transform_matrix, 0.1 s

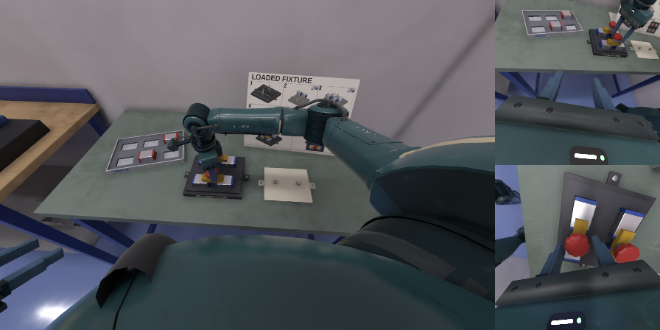R 487 -89 95, 0 0 -100, 100 -7 0, 54. L 359 278 201, 61 -56 -56, -67 -74 0, 54. Base. Head -26 50. Camera 99 -34 569, 58 -28 -76, -44 -90 0
right matrix: 0.072 0.997 -0.002 0.487 0.997 -0.072 -0.001 -0.089 -0.001 -0.002 -1.000 0.095; gripper: 0.054
left matrix: 0.413 -0.674 0.612 0.359 -0.374 -0.739 -0.561 0.278 0.830 0.003 -0.557 0.201; gripper: 0.054
base: 0.000 0.000 0.000
head: -0.457 0.869

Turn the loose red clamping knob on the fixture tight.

right matrix: -0.420 0.908 -0.002 0.487 0.908 0.420 0.001 -0.089 0.002 -0.001 -1.000 0.095
head: -0.456 0.869
